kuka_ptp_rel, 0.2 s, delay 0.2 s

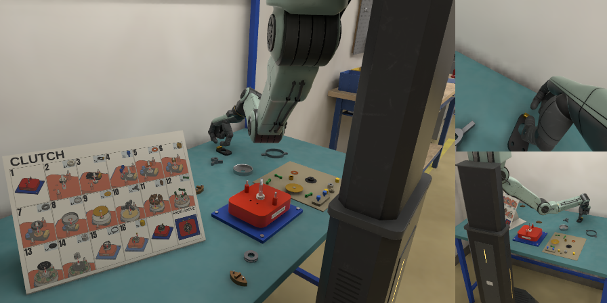R joints 48 40 55 30 -70 -41, 636 -449 25, 4 12 -99, 99 -16 2, 8, tips 22 37 129, 24 75 131, 8 53 90, -14 48 80. Torso joints 681. Base. Camera -231 635 587, 56 -73 -39, -79 -61 3

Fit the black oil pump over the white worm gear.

PTP_REL {A1 0.04, A2 -0.05, A3 -0.87, A4 0.20, A5 0.77, A6 -0.54}
